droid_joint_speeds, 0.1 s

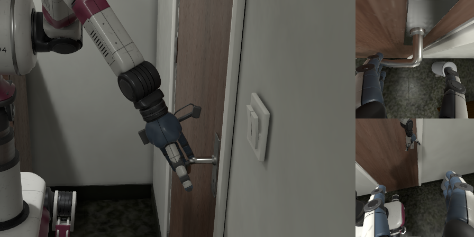R joints 146 64 48 127 -20 -32 31, 441 -94 1170, 14 88 -44, 99 -16 0, 126, tips 0 -75 145, 23 74 147, 0 74 147, -23 74 147. L joints 141 -1 -33 106 11 -15 147, 529 527 990, 19 44 -87, 98 -8 18, 126, tips 0 76 145, 23 -74 147, 0 -79 145, -23 -74 147. Torso joints 205. Camera 1606 344 1623, -90 13 -42, 13 99 4

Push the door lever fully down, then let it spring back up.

[-0.01, -0.01, 0.01, -0.01, 0.01, 0.00, 0.00, 0.00, 0.000, 0.000, 0.000, 0.000, 0.000, 0.000, 0.000, 0.000, 0.000, 0.000, 0.000, 0.000, -0.08, 0.01, 0.01, -0.08, 0.02, -0.01, 0.02, 0.00, 0.000, 0.000, 0.000, 0.000, 0.000, 0.000, 0.000, 0.015, 0.009, 0.000, 0.000, 0.000, 0.000]
